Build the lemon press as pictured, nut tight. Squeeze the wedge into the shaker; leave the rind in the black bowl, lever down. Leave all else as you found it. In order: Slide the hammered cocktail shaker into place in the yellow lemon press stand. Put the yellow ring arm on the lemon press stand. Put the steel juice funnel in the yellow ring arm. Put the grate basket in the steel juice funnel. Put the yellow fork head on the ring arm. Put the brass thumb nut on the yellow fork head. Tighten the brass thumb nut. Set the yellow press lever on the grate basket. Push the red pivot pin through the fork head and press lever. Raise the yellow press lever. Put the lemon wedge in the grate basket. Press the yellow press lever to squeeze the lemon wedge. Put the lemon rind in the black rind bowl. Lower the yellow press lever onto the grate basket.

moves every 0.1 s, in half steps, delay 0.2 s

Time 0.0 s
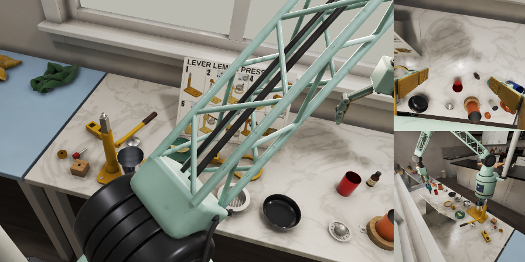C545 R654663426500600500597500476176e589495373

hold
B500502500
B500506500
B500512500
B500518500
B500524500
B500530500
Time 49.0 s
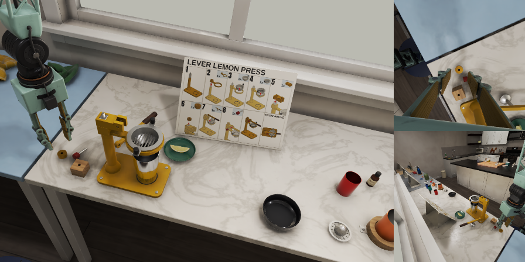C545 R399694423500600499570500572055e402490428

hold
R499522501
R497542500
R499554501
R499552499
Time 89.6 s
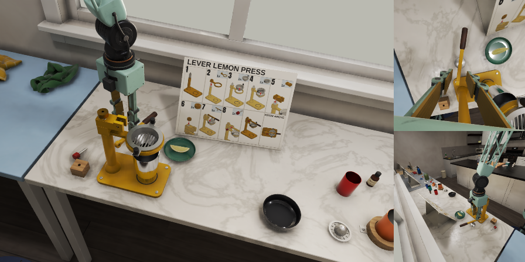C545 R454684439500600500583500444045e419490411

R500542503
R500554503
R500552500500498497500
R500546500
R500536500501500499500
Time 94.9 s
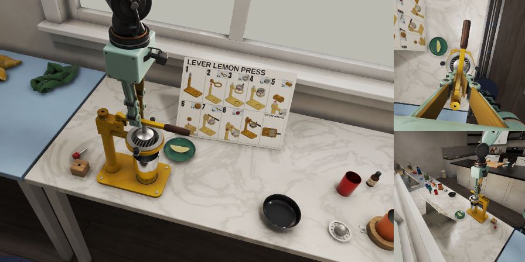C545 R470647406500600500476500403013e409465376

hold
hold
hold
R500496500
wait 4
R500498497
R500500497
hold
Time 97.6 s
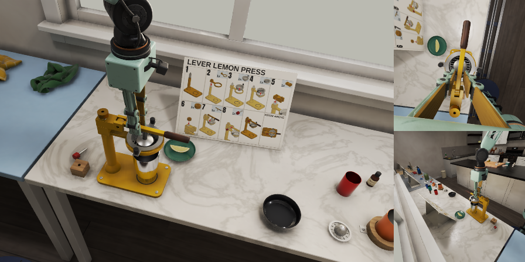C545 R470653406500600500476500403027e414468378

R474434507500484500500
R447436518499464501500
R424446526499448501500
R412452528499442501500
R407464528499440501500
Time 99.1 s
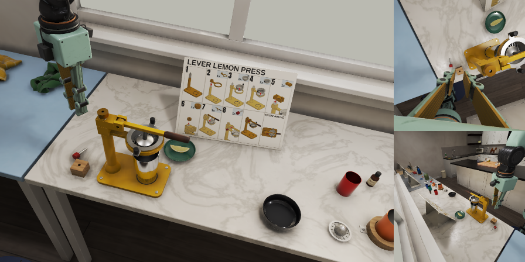C545 R424653420499600494575497433027e390461394

R473598508497482506500
R473598508497482506500
R473598508497482506500
R474586507497484506500
R481564506497488503500
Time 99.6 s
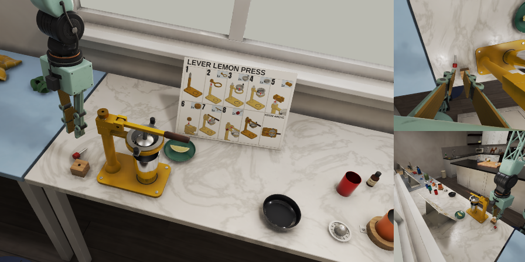C545 R416681423494599488585499448027e404481415

R487540504
R493516501503498500500
R499502499
hold
R500500500500500500500
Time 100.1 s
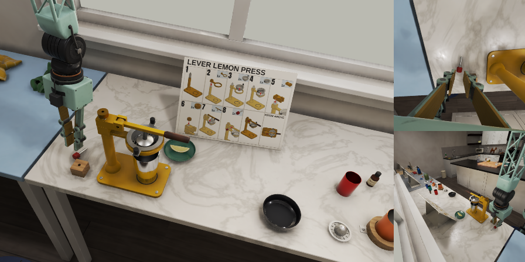C545 R412696424492598484590500456027e409495428

hold
hold
R496522498
R493542495
R495550494
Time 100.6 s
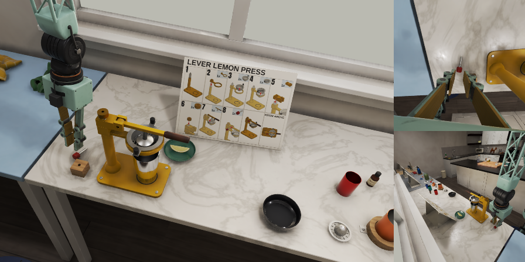C545 R412696424492599485590500456027e409495427

R496542493501500499500
R497536494
R497530497
R499516499
hold
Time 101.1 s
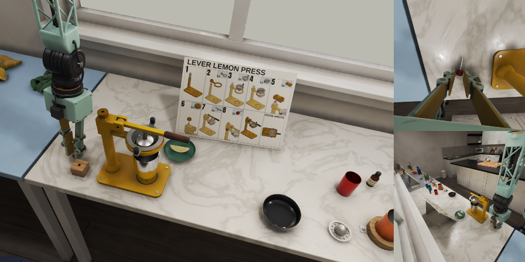C545 R410707422492599485590500456027e415506433

hold
hold
hold
R500502500500500500474
hold
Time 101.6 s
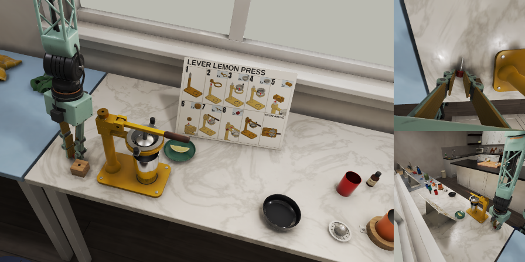C545 R410710422493599485590500456027e416508434

hold
hold
hold
hold
R501482501
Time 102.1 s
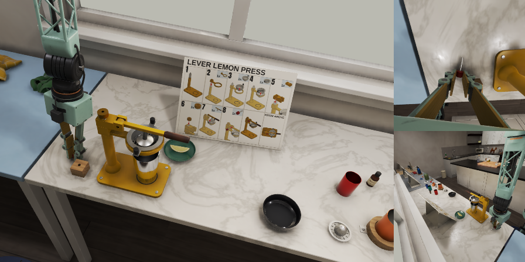C545 R410710422493599485590500456020e416508434

R504454507
R504428507503500500500
R502412509506500497500
R501402504510500496500
R500396500513500494500
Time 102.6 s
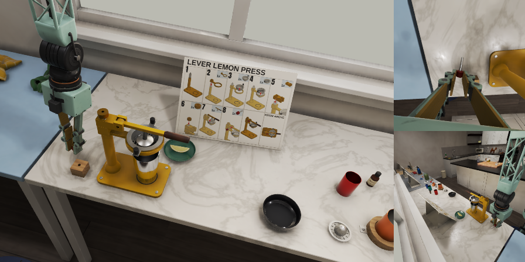C545 R411698424494599487590500456020e412499430

R501400486515500492500
R502410460513498494500
R505426431509494498500
R508448407503492500500
R517460399499492501500
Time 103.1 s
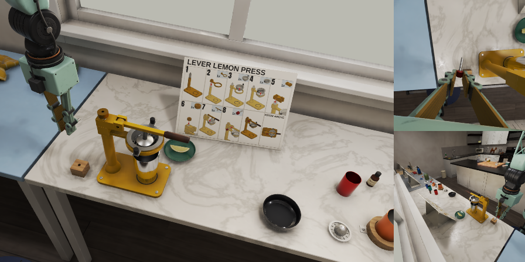C545 R411672419501600500590499457020e398473409

R533460403497490503500
R551454413497490503500
R570452429496486501500
R585454445496486501500
R595458462496486501500
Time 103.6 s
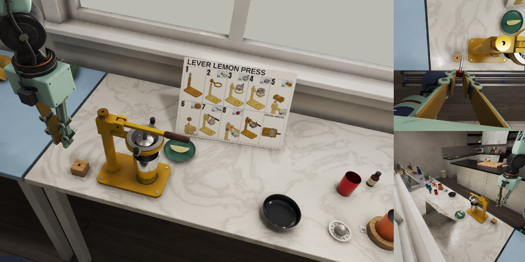C545 R420660394500600502593501464020e399461382

R604462481496490501500
R609464499497490500500
R593480505496492498500
R561510505497496497500
R531526502499498496500
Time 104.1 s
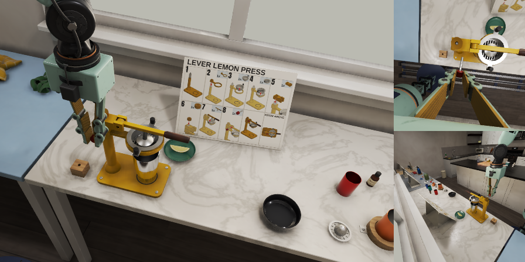C545 R446649388497600501597504475020e401458367

R513518499
hold
hold
hold
R501500501500498500500
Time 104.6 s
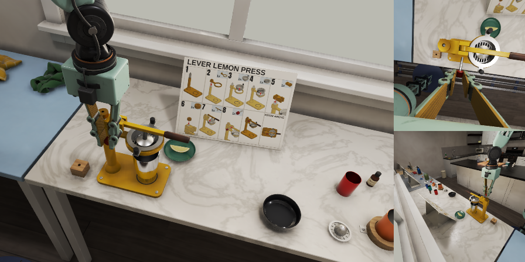C545 R452652389498600500597502476020e407461369

R503502506503496500500
R502502509503496500500
R502500509
R502500511
R502500511
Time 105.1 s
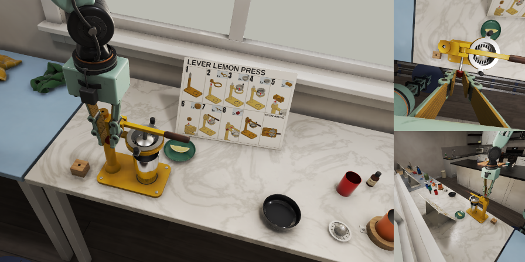C545 R453652390498600501598502479020e407461369

R504500510
R504498510
R502498511
R502498511
R504498510
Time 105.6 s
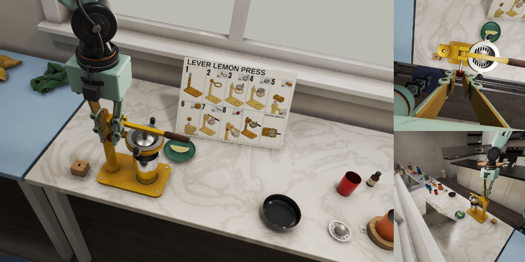C545 R453652393498600501598502479020e407462370

R504500510
R502500511
R501498510
R502498509
R504500510
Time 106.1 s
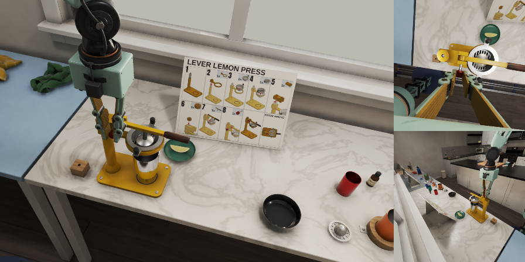C545 R454652396498600501598502479020e407462372

R502500511
R502498511
R502498511
R502500511
R504500510
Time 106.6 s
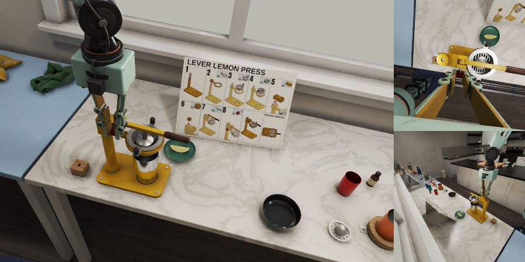C545 R455652399498600501598502479020e407463374

R502498509
R501498507
hold
hold
R501500501500500500516
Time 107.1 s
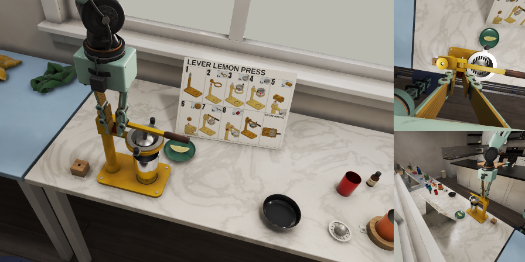C545 R455652401498600501598502479020e407463375

hold
hold
hold
R499496501
R501470501500496497500
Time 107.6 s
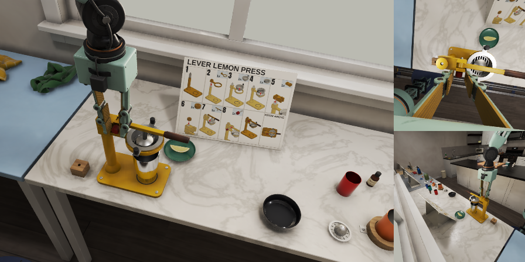C545 R455652401498600501598502479036e407463375

R510440502499488496500
R527426500500468497500
R547434498500446500500
R558450499499434501500
R558462499500432500500
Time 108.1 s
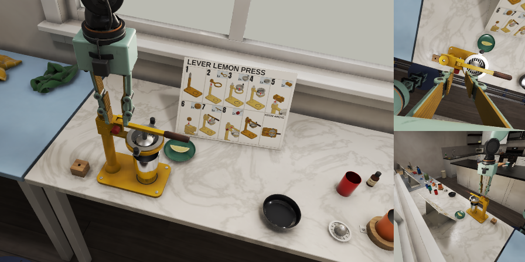C545 R459640401501600500600499497036e400458372

R558476499500432500500
R560488497500432500500
R558504499500434500500
R558516499500434497500
R558532499500434497500
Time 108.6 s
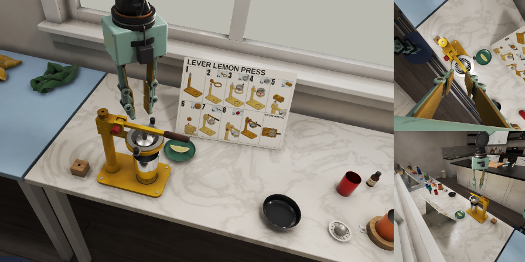C545 R475632401499600500582501557036e403459369

R557548497500434497500
R554568497500438497500
R547580498500444497500
R530578500502464496500
R513564499
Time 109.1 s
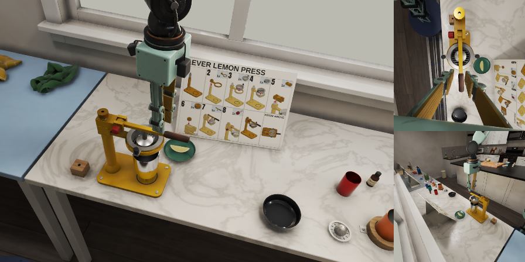C545 R490645400498600500534501594036e418469371

R500534497
R499514501
R499500501500500497500
hold
R500500500500500500481
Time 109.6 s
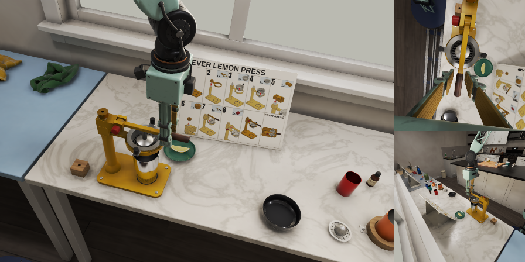C545 R493656400500600500524500597036e427477374

hold
hold
hold
hold
hold
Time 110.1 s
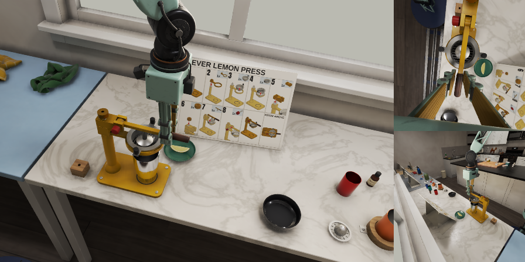C545 R493656400500600500523500597020e427477374

R500498500
R500480500500500500496
R497458500
R489434502
R483420505
R471418507
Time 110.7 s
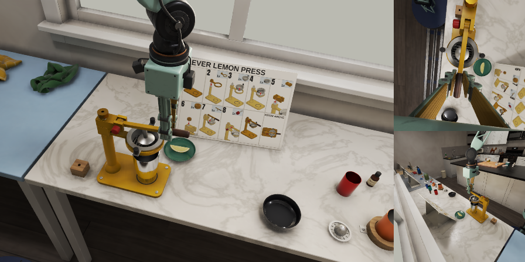C545 R492652400500600500524500597020e424475373

R463422509
R454430512
R445436514
R438444515
R430452518
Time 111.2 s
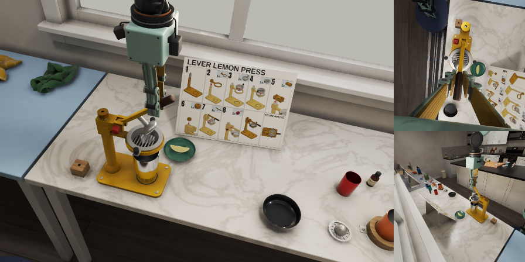C545 R483630402501600500524499597020e408462369

R425460519
R421470520
R418482520
R418492520
R418502520
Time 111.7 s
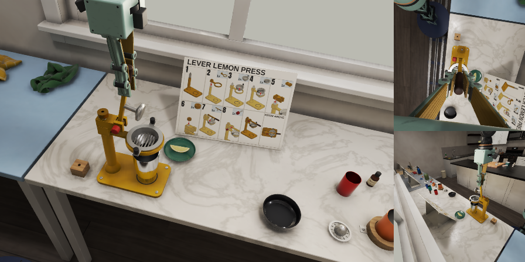C545 R463619407502600500524499597020e389452368

R420510521
R431516519
R447518513
R470510506
hold
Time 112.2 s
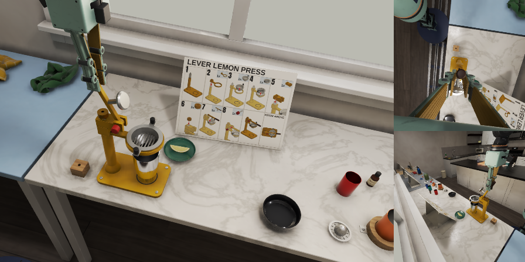C545 R442622412502600500524500597020e378447369

hold
hold
hold
R499500501499500499516
hold
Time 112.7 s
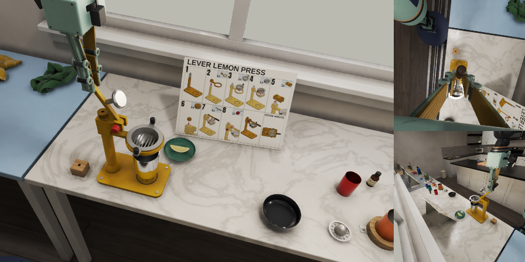C545 R440623413500600500523500597020e378447370

hold
hold
R501498499
R504474499
R510448499
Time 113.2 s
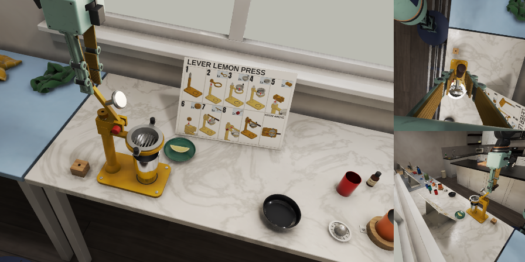C545 R440622413500600500523500597036e377447370

R541456501
R578486505
R599512521500498503500
R596520535499496501500
R594524545499496499500
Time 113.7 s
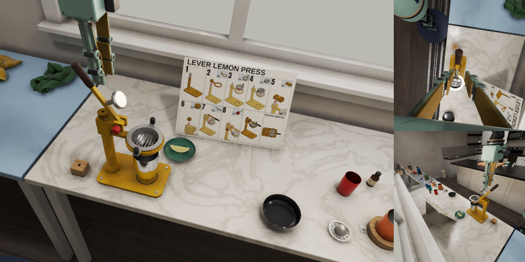C545 R452615414500600500523500597036e378447368

R592528549500496497500
R588536547502496496500
R581548545502496496500
R572568538
R561582531503498494500
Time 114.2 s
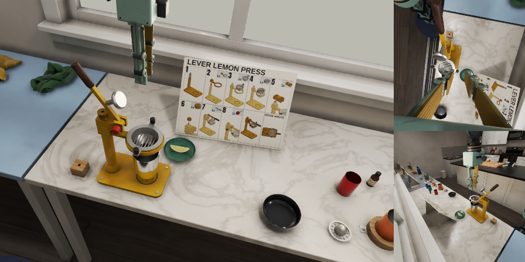C545 R476622426498600499519501598036e399459379

R547592522
R535600515503498494500
R529604511
R526604511
R525602510502498496500
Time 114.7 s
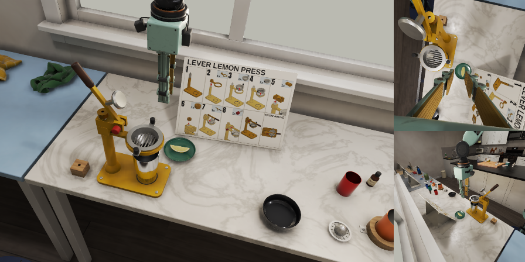C545 R489645432498600499517501598036e417476389

R525604510
R525604510
R525604510
R525602510
R525600510
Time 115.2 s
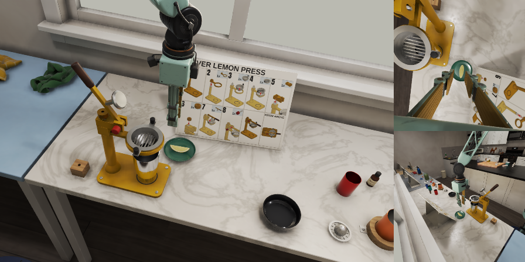C545 R496673435498600499517501599036e432494398

R521586508502498496500
R515564505
R507534502
R503512500
hold
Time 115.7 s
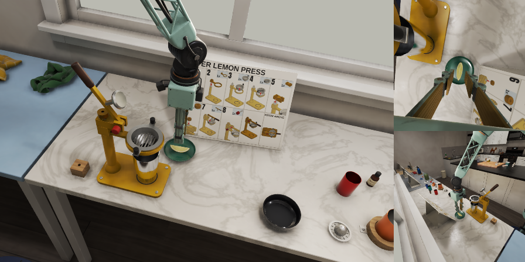C545 R502694437499600499516501599036e444512404

R500500500501500499500
hold
hold
R499522499
R499544499
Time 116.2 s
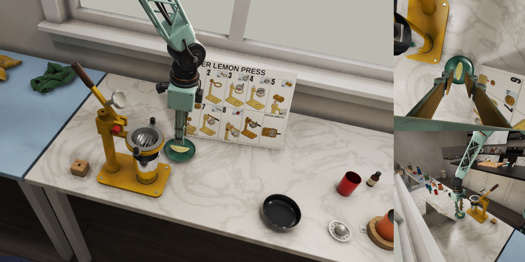C545 R502695437500600500516500599036e444513404

R500556500
R499554501
R500546500
R500536500
R499518499
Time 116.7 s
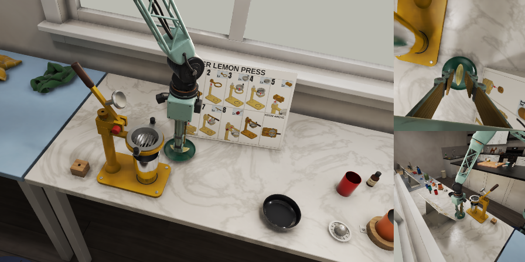C545 R502706437499600500516500599036e448521406

R500504500
hold
hold
R500500500500500500485
hold
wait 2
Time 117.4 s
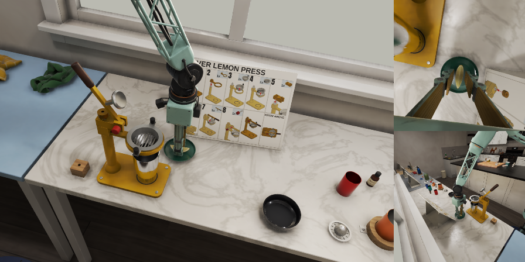C545 R502710437500600500516500599036e449524407

hold
hold
R500484500
R500456500
R498428491
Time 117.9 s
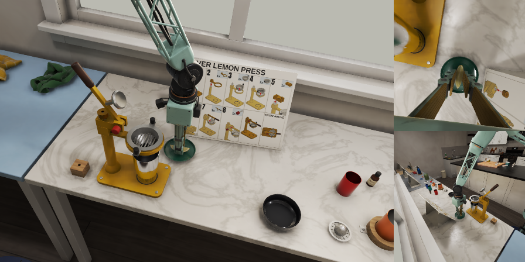C545 R502710437500600500516500599022e449524407

R494414478
R493406471
R493404468
R492406470
R490406468
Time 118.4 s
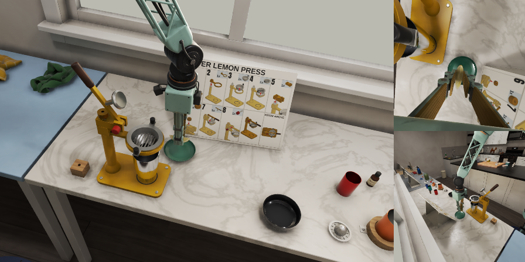C545 R501691433501600500516499599022e443509401

R489406467
R490406466
R481410464497502503500
R468416462498504504500
R448438458498506504500
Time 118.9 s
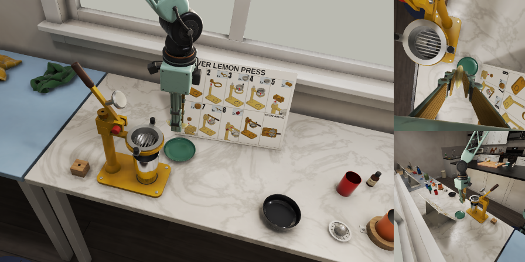C545 R498666425501600501516499599022e432489390

R429468454497508503500
R419492446497508503500
R424500437497506503500
R444512440498504504500
R469528466
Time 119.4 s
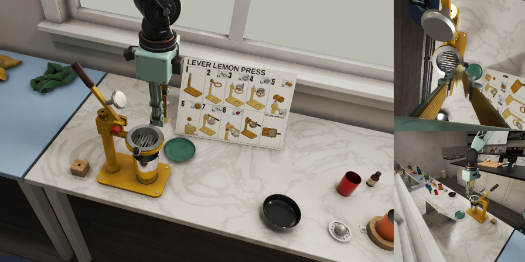C545 R483652413502600501521499598022e419473380

R491534490498502504500
R497520497
hold
hold
hold
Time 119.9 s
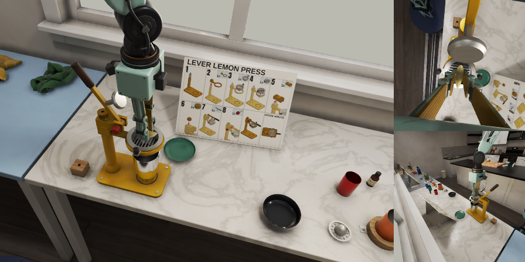C545 R476657404500600501524499597022e419472377

R500500500499500501500
R500502500
R499514501
R499524501
R499528501
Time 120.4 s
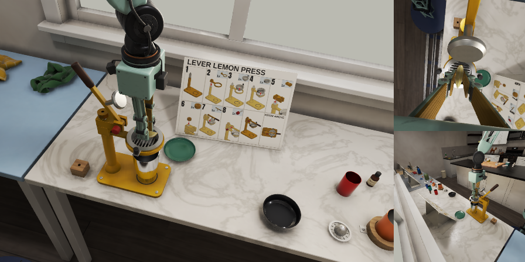C545 R476657404500600500524500597022e419473378

R499526501
R500522500
R500520500
R500512500
hold
